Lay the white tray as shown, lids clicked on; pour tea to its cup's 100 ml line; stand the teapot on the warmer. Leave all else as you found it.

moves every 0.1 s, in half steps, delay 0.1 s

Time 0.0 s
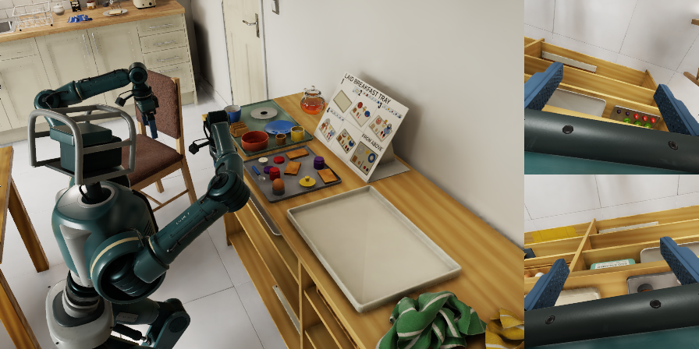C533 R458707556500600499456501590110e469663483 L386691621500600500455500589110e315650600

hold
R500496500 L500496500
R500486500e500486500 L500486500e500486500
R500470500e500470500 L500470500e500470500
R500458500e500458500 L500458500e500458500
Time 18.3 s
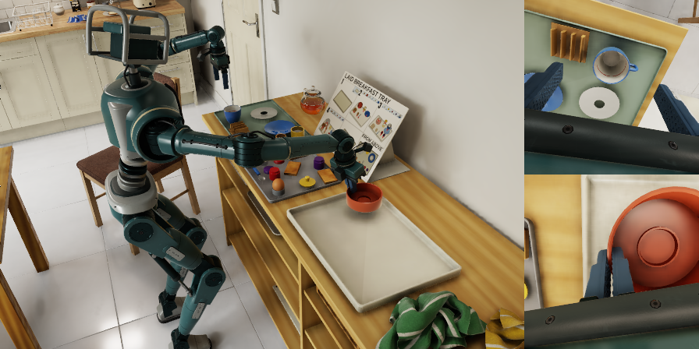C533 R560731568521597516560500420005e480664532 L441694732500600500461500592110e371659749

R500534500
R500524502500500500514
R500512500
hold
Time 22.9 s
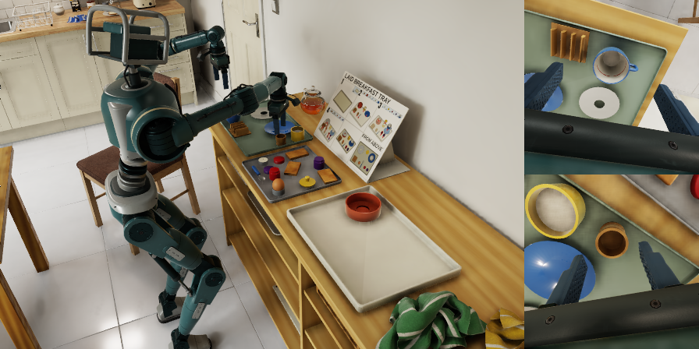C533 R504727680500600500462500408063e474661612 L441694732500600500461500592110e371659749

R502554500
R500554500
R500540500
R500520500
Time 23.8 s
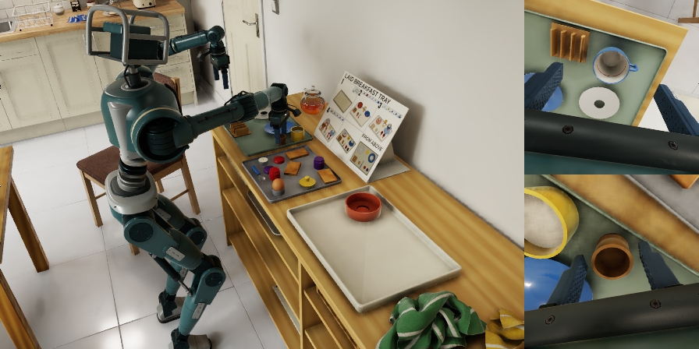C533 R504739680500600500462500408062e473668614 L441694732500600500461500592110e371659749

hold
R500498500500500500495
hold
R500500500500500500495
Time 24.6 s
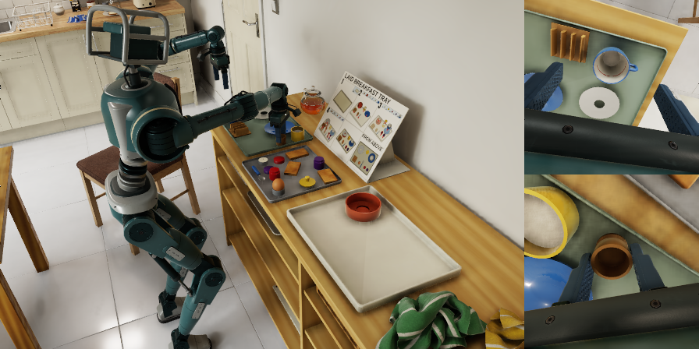C533 R504738680500600500462500408044e473668614 L441694732500600500461500592110e371659749

hold
R500486500
R503470495500502500500
R508452465500508500500
R513446431500512502500e543438419
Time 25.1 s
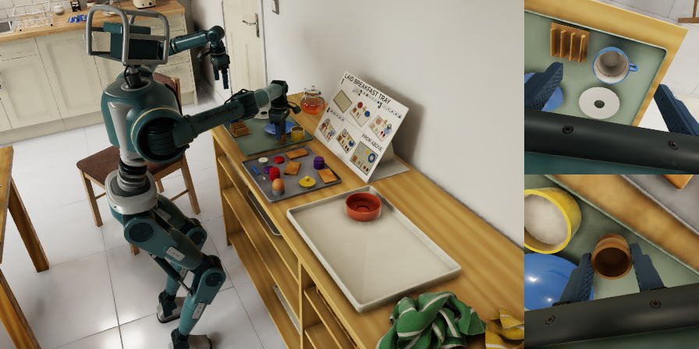C533 R504734679500600500461500408044e473666613 L441694732500600500461500592110e371659749

R519452406500514502500
R519464398499514502500
R521472396498512500500
R523476395500510500500
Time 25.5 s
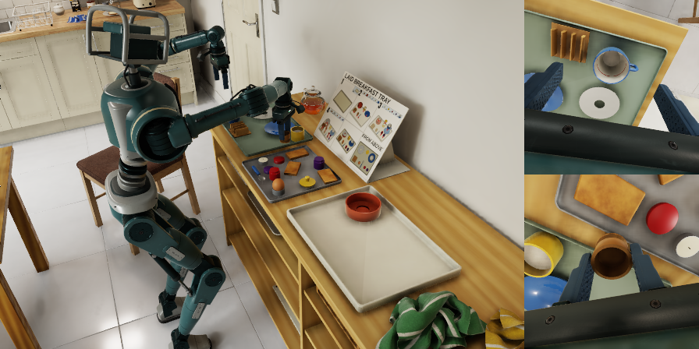C533 R508725659500600500452500412044e482654594 L441694732500600500461500592110e371659749

R522482393500508500500
R522484393498508500500
R522486393499508502500
R522490393500508502500
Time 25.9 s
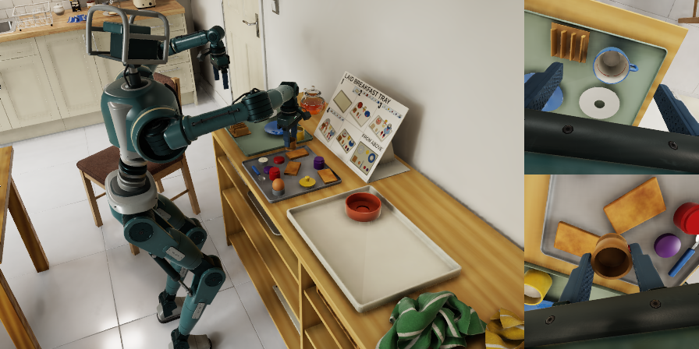C533 R513721637500600500446500416044e486649572 L441694732500600500461500592110e371659749

R522492393500508500500e489490410
R522492393498508500500e485492417
R522492393498506500500e481498418
R522494393500506500500e477502419
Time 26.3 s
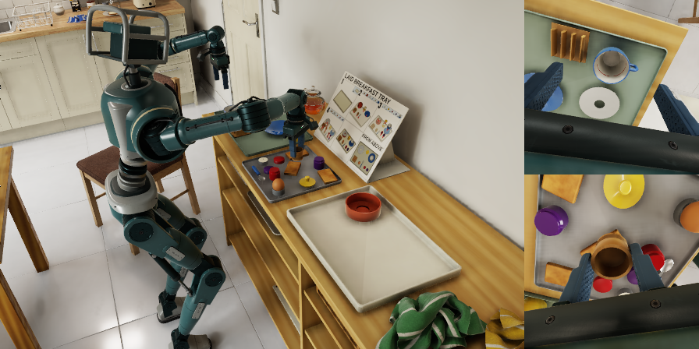C533 R517719617500600500442500419044e484647552 L441694732500600500461500592110e371659749

R522496393500506500500
R522496393500508500500
R524498393498508499500
R524500393498506499500
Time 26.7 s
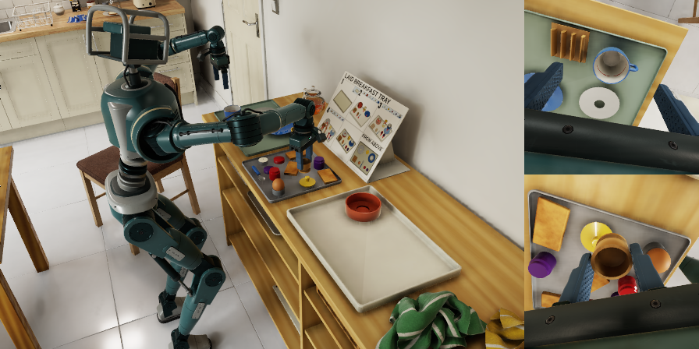C533 R523718591500600501437500422044e479648535 L441694732500600500461500592110e371659749

R522500393500506500500
R522500393500508500500
R524502393498508500500
R523504395498508500500
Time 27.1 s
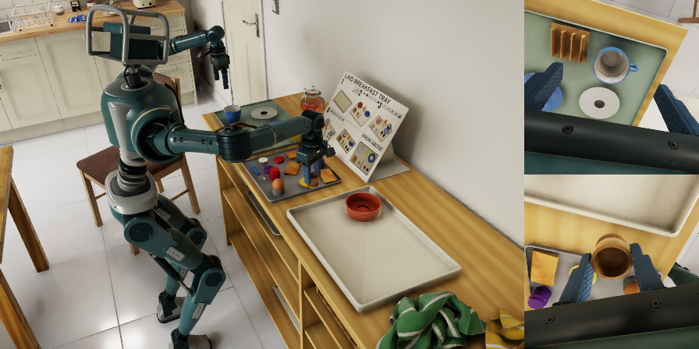C533 R527718571500600500434500425044e472652522 L441694732500600500461500592110e371659749

R522506393500508500500
R522508393500508498500
R522510393500510498500
R523512395498510500500
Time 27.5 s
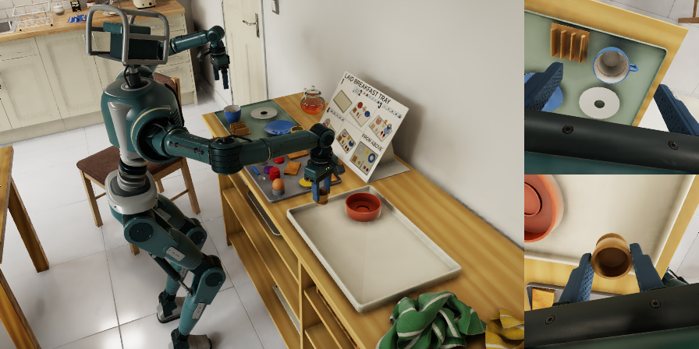C533 R532720545500600500429500429044e466656514 L441694732500600500461500592110e371659749

R524516393498510500500
R523518397500512498500
R518524415500514498500
R513526437500514500500
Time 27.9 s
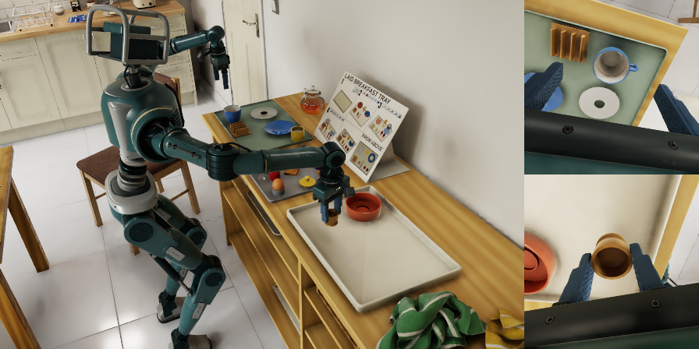C533 R537723523500600501423500436044e464660511 L441694732500600500461500592110e371659749

R508516467
R503506489
hold
R500500500
hold
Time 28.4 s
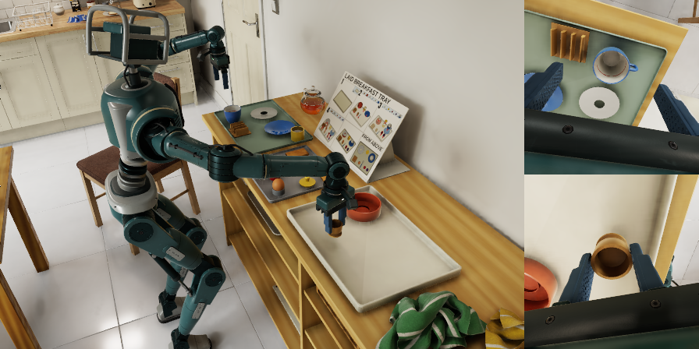C533 R538726517500600501420500440044e465661511 L441694732500600500461500592110e371659749

R500502502
R497520503
R495538503
R496548501
R499544502
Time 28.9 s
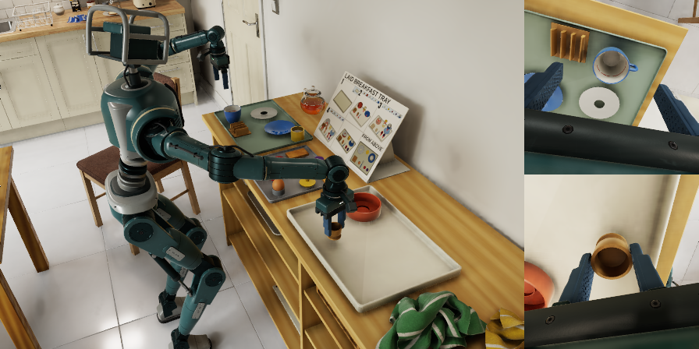C533 R538730517500600500420500440044e465662511 L441694732500600500461500592110e371659749

R500534502
R500524500500500498515
R500512498
hold
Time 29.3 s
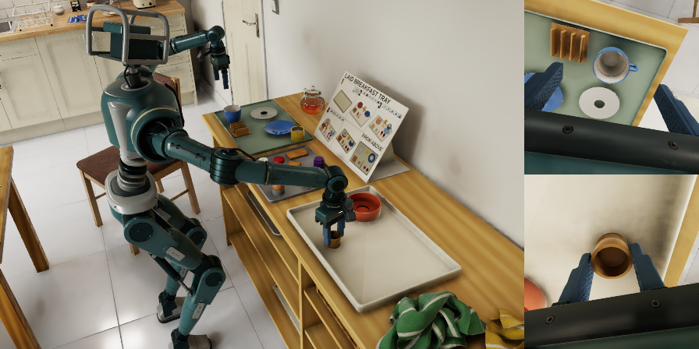C533 R538738518500600500420500440049e466664512 L441694732500600500461500592110e371659749

R500500500
hold
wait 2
R500476500
R500452506500496500495
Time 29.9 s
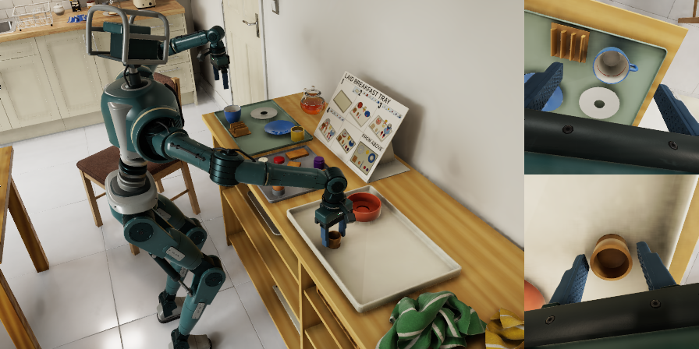C533 R538738517500600500420500440059e465664512 L441694732500600500461500592110e371659749

R489452544506468499500e487482489
R475468587514438497495
R467478614516420492500
R465478622518416489495
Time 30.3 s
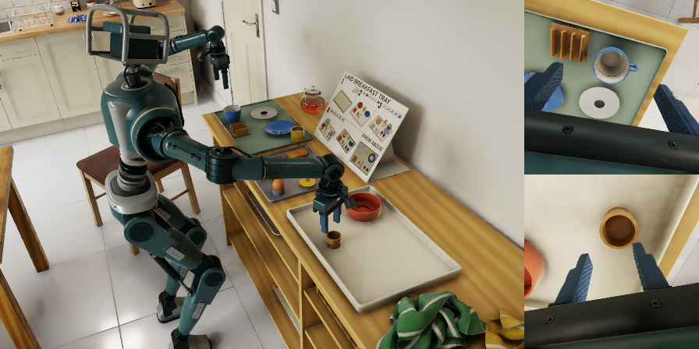C533 R535730527501600505436505423049e463662509 L441694732500600500461500592110e371659749

R462478627517414485500
R463480631516414483495
R461484632518414481500e505496505
R462488634517416477495e514490513
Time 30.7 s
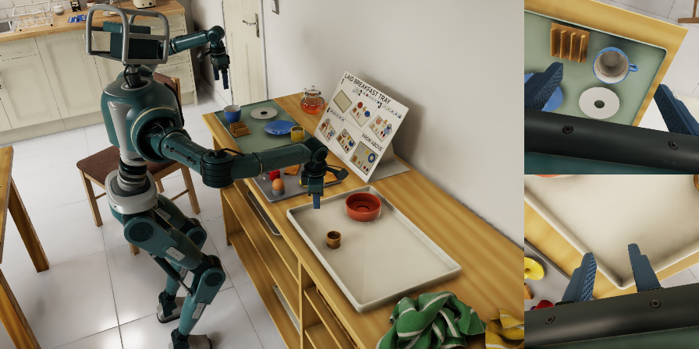C533 R528726553504598519495519402039e460662508 L441694732500600500461500592110e371659749

R460488634516418473500
R460490634515418471495
R460492634516418467500
R460494636516420465495
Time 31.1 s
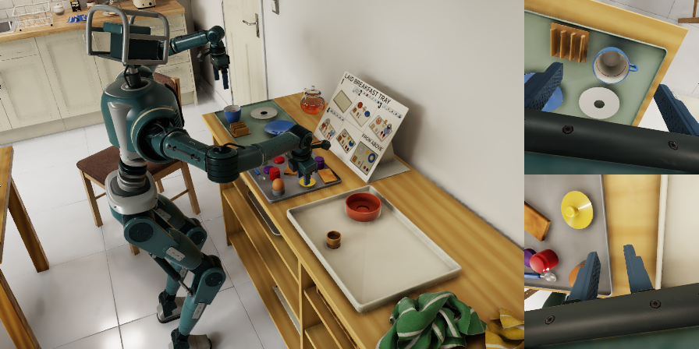C533 R519723582505594533556524421029e464661511 L441694732500600500461500592110e371659749

R460496636515422461500e540494545
R460500636514422459496e541490549
R460502636513424455500
R460504634515426453500
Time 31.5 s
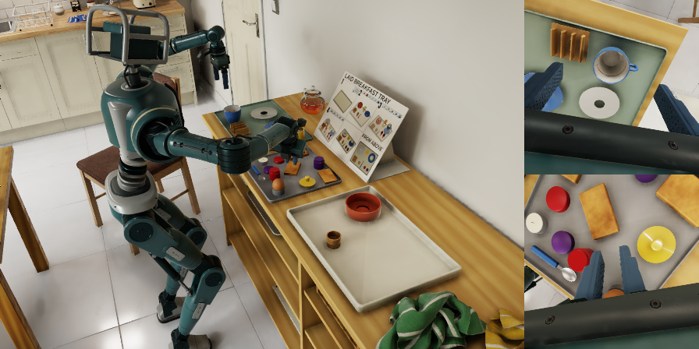C533 R512722607507589545592512462020e472659520 L441694732500600500461500592110e371659749

R460504634514428451500
R462508634513430447500e544508582
R461510632513432445500e540502591
R463512629512432443500
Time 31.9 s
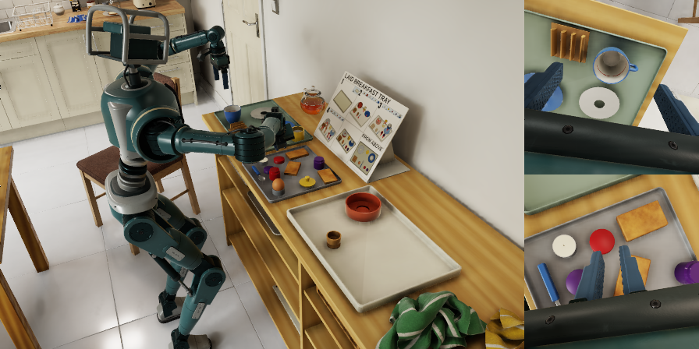C533 R502723639509580559594474521020e481661536 L441694732500600500461500592110e371659749

R464514627513436439500
R464516625513438437500
R464518619511442437500
R470518609510448442500
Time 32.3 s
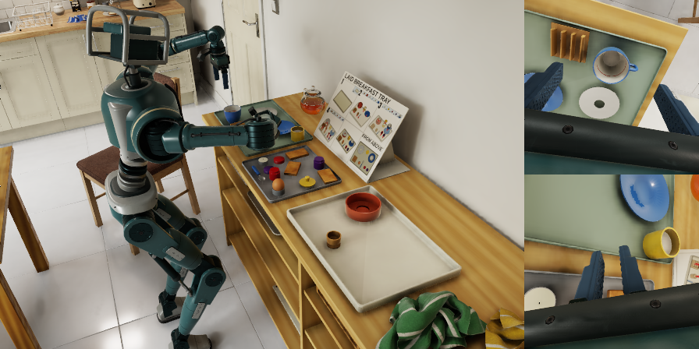C533 R495726663510571569561441553020e488664557 L441694732500600500461500592110e371660749

R478514584508462452500e504522571
R487510555506476467500
R496506526504488483500
hold
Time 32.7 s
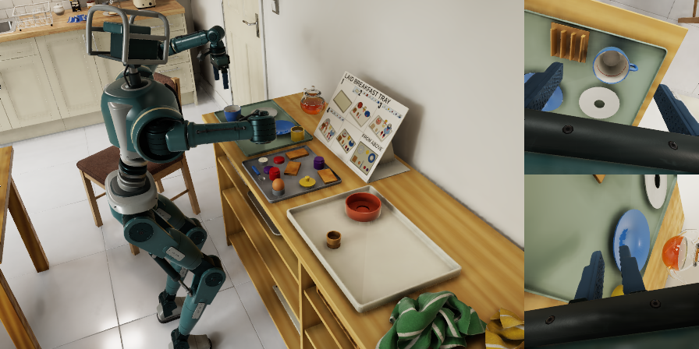C533 R488729685510562577511422561020e488668572 L441694732500600500461500592110e371659749

hold
R502500500
hold
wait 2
R502502500
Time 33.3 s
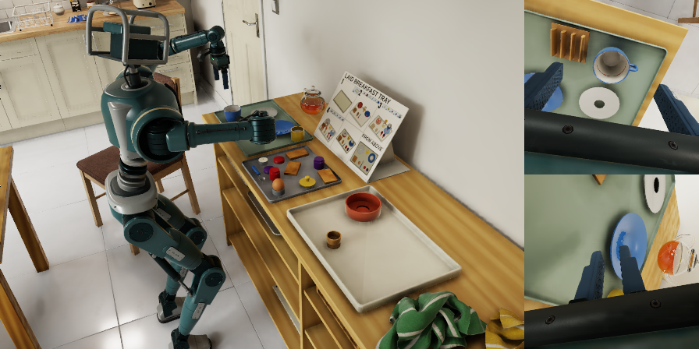C533 R488730686511561578508421561020e488669573 L441694732500600500461500592110e371659749

hold
hold
hold
R517508508
R535516518
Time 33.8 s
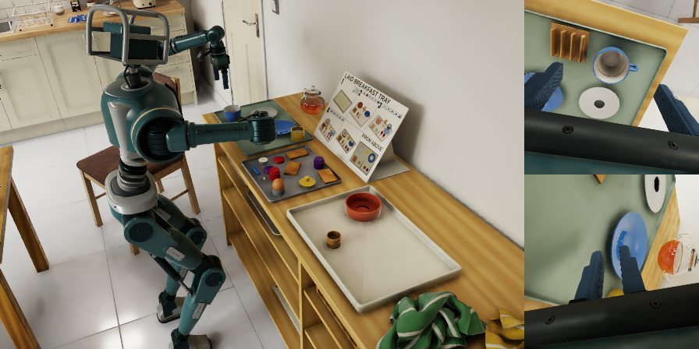C533 R488730685511561578508421561020e488669573 L441694732500600500461500592110e371659749

R548522525
R552524526
R547522523
R540518521
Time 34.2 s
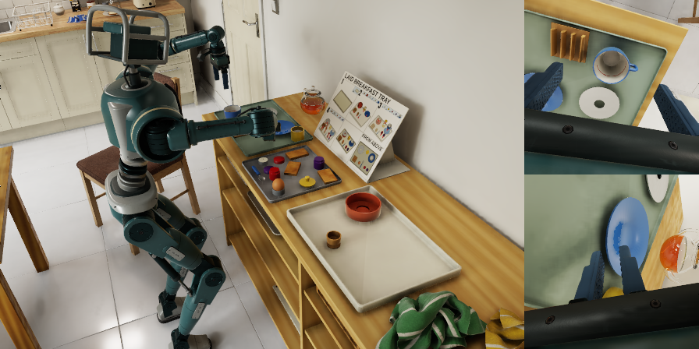C533 R496734689510562578508421561020e487665581 L441694732500600500461500592110e371659749

R527516518
R515514519e480478551
R505518519e487502536
R503520518e489510530
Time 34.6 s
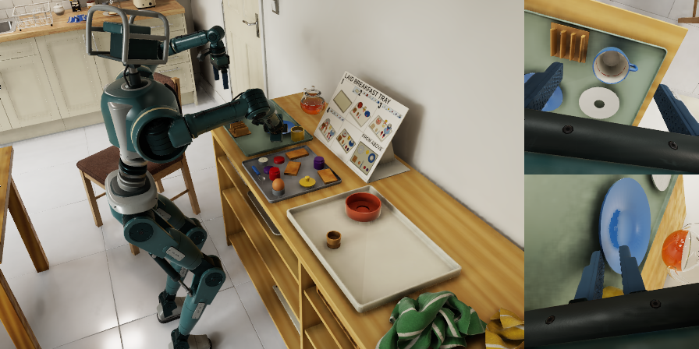C533 R503738695510561578508421561020e482657595 L441694732500600500461500592110e371659749

R501512512
R501504504
hold
R500504500500500500496
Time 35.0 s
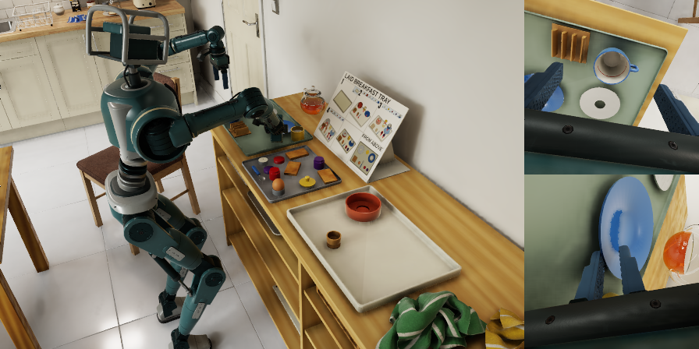C533 R503740697510561578508421561019e481658599 L441694732500600500461500592110e371659749

hold
hold
R500502500498500500496
hold
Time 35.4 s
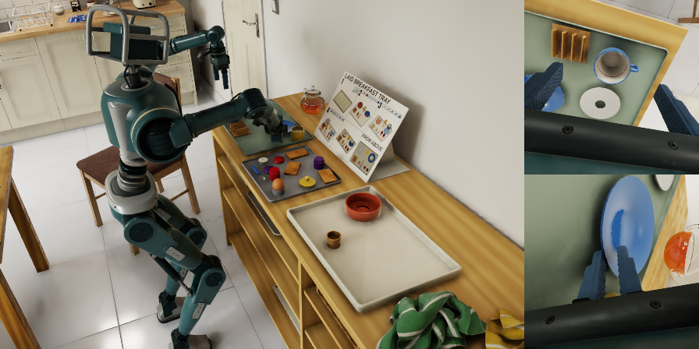C533 R503740697510561578508421561015e481658599 L441694732500600500461500592110e371659749

R500498500500500500497
hold
R500500500500500500497
hold
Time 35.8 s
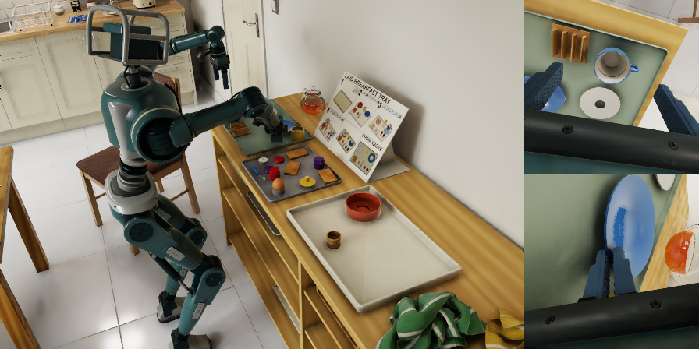C533 R503740697510562578508421561007e480658600 L441694732500600500461500592110e371659749

hold
R500504498500500500506
hold
hold
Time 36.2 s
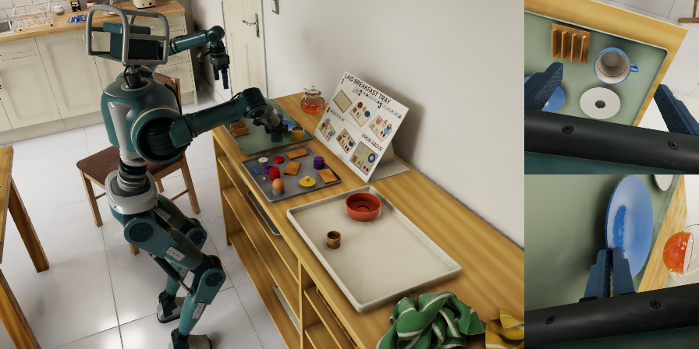C533 R504740697510561579508421560006e481658599 L441694732500600500461500592110e371659749

hold
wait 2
R500476498498500500490
R500450498e485442508
R500428500e478424510
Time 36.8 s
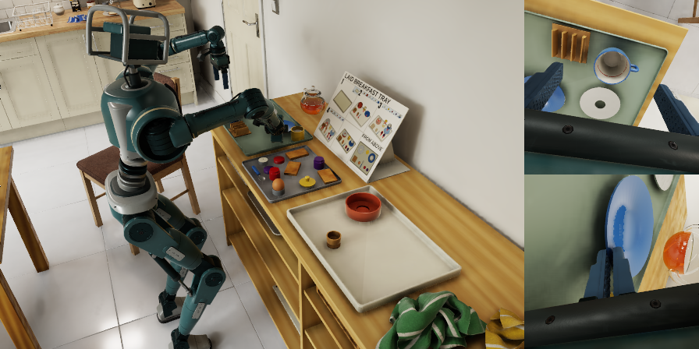C533 R504740697510561579508421560006e481657599 L441694732500600500461500592110e371659749

R501428496496502501500e476424504
R510436483500512500500
R514456467502522500500
R524466455502528500500
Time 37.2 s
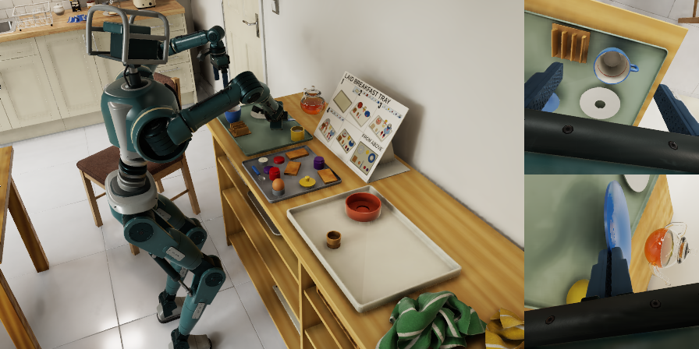C533 R504724696513561578510421560003e479644596 L441694732500600500461500592110e371659749

R533462442502530500500
R538462422502532500500
R544466404502534500500
R546474395500532500500e501500405
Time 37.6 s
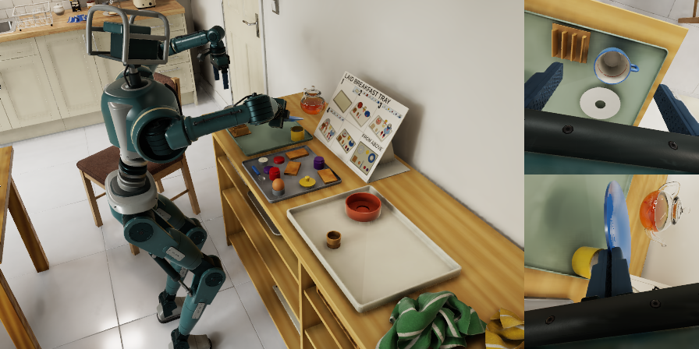C533 R511716683531561573523421556003e487654574 L441694732500600500461500592110e371659749

R546478395500528502500e493490417
R544482398500526500500e488494414
R546486395500526500500e485500415
R546486395500524500500e480498421
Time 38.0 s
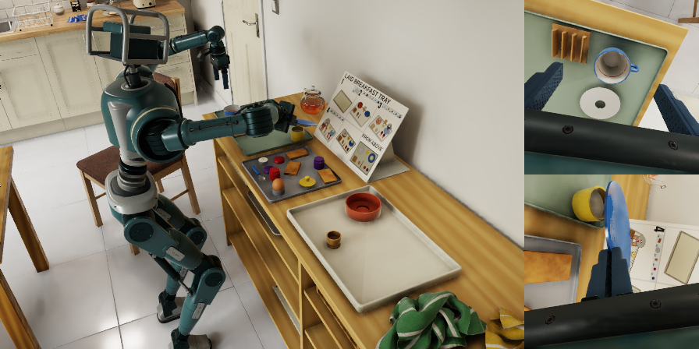C533 R520711660546561565535421550003e486654555 L441694732500600500461500592110e371659749

R543490394500524500500e476498422
R543492394500522500500e472502424
R545492394500522500500e470502429
R545494394500522500500e466504432
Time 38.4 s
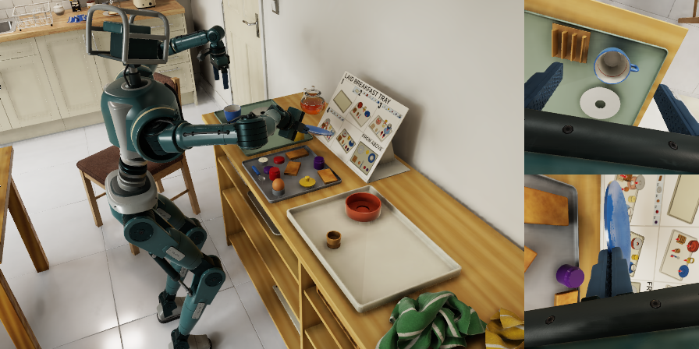C533 R530709638556561556543421543003e481653538 L441694732500600500461500592110e371659749

R543492394502522500500e466508439
R543494394500520500500e464510441
R543494394500520500500e464510447
R545498394500522498500e462510450
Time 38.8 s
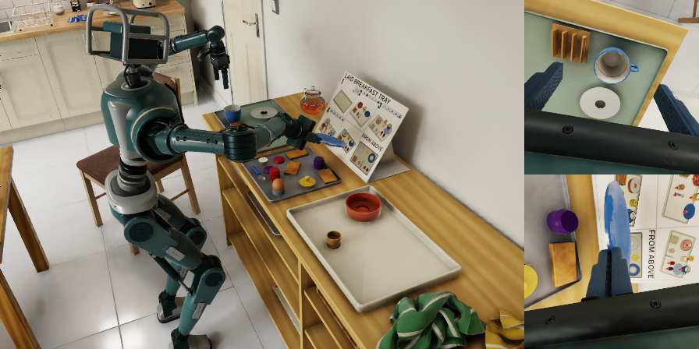C533 R539708615564561547550421535003e474655524 L441694732500600500461500592110e371659749

R545498394500522498500e463512454
R543498392500520500500e465514459
R543498392502520500500e465520461
R543500392500522498500e469526467
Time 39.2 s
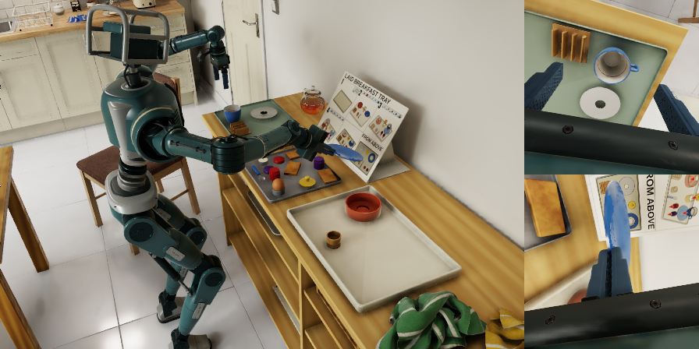C533 R547707595570561537554421529003e466657514 L441694732500600500461500592110e371659749

R543502392500522498500e472522472
R543504392500522500500e476516477
R543504392500522500500e481510484
R543504392500522500500e487506489
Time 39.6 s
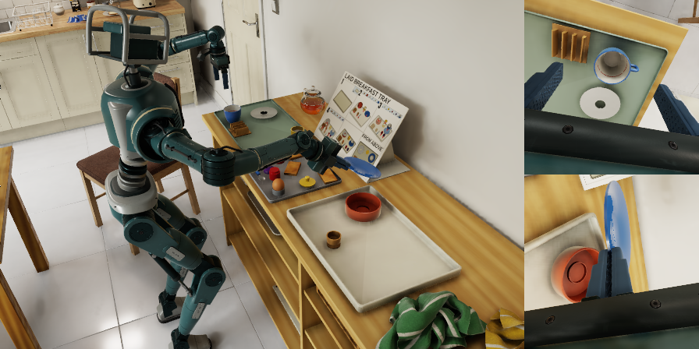C533 R556708572575561526558421520003e460662507 L441694732500600500461500592110e371659749

R543504392500524498500e490504492
R541508393500524498500e497504497
R541510393500524500500e500504500
R541512393500526500500e508500506
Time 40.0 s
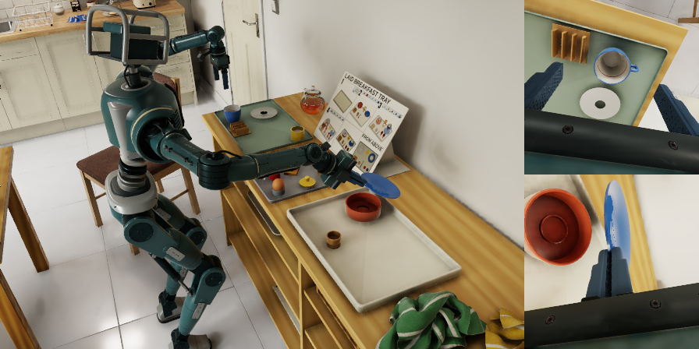C533 R565709549578561513560421510003e458663506 L441694732500600500461500592110e371659749

R541516393500528498500
R541516393500530498500
R539522393500532500500
R537530396500536500500
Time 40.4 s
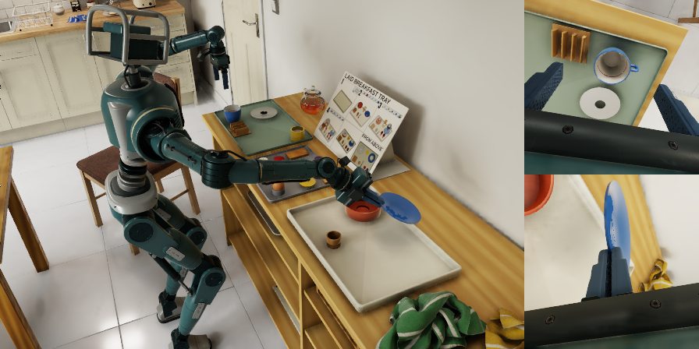C533 R574713525579561498561421498003e461663508 L441694732500600500461500592110e371659749

R532536407500540500500
R525536430500538500500
R515528455500530500500
R506514482
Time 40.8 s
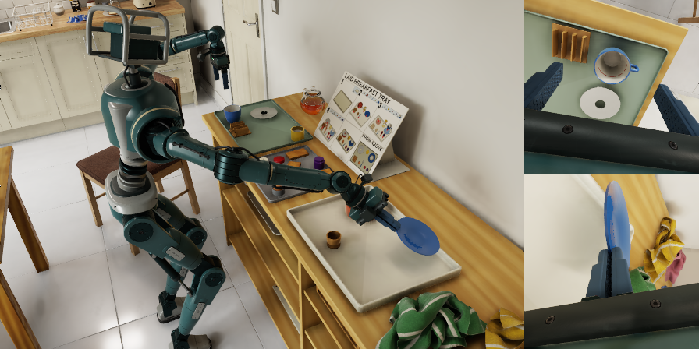C533 R582720503574562474558421480003e469665516 L441694732500600500461500592110e371659749

R501504498
hold
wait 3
R498498500
hold
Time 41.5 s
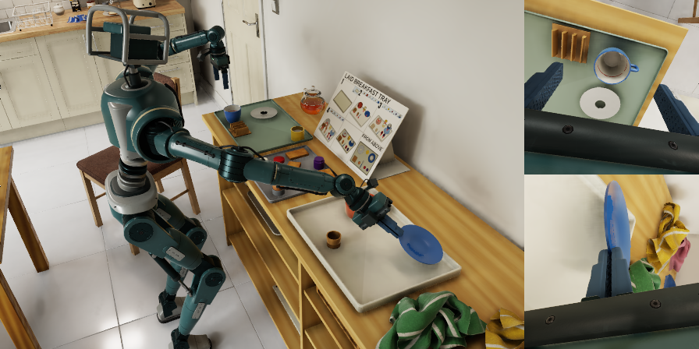C533 R583722500573562470557421476003e471666518 L441694732500600500461500592110e371659749

hold
hold
R510520498
R517540494500502498500
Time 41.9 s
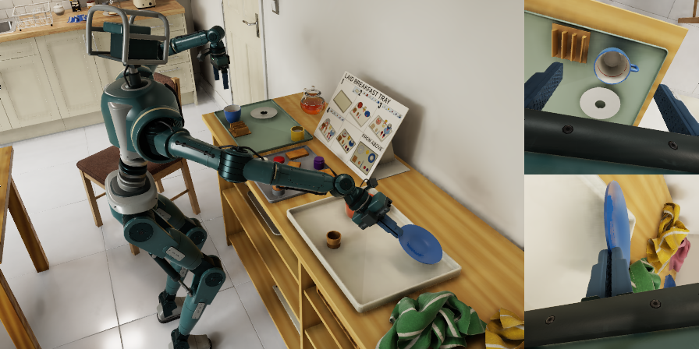C533 R583722500573562470557421476003e471666518 L441694732500600500461500592110e371659749

R511544495
R502536500
R497534503
R494536508
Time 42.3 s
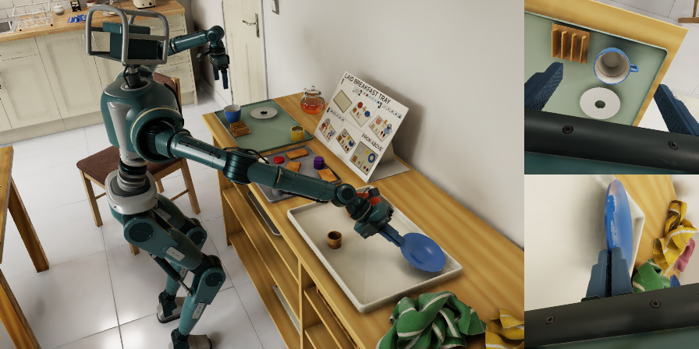C533 R584729499573560469555420476003e474671522 L441694732500600500461500592110e371659749

R492536508
R492536508
R492534508
R492530508501498506510
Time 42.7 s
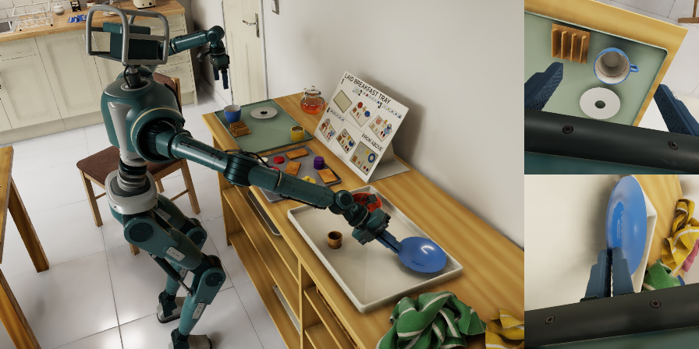C533 R583736500574560468554420476005e474673522 L441694732500600500461500592110e371659749

R493518506
hold
hold
R498500499
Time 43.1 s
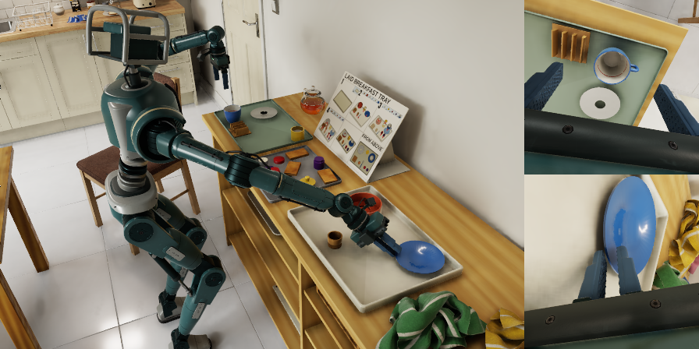C533 R582739501573561469556421476015e474674523 L441694732500600500461500592110e371659749

hold
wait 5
R500500498
hold
hold
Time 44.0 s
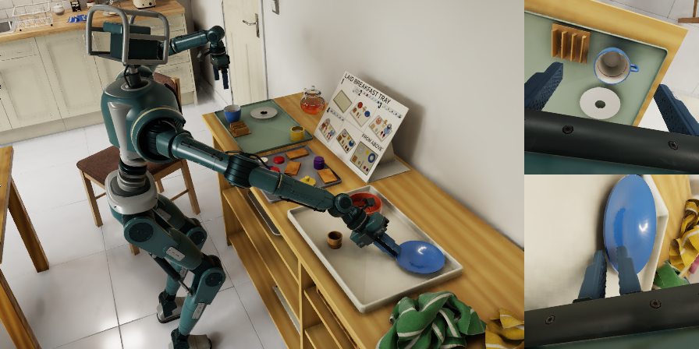C533 R582739500572562469557421476015e474674523 L441694732500600500461500592110e371659749

hold
R487490505
R474476513498498500540
R471460524496496501540
R469456539495492505540
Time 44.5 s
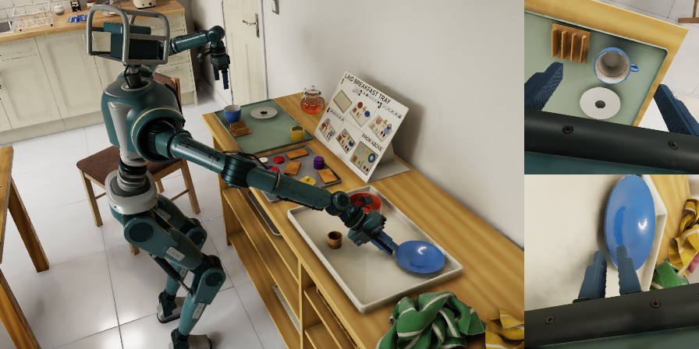C533 R579737502573562469557421476016e471672519 L441694732500600500461500592110e371659749

R459466572488482511540
R447478600481472515540
R443486616478468518533
R444488620478468518500
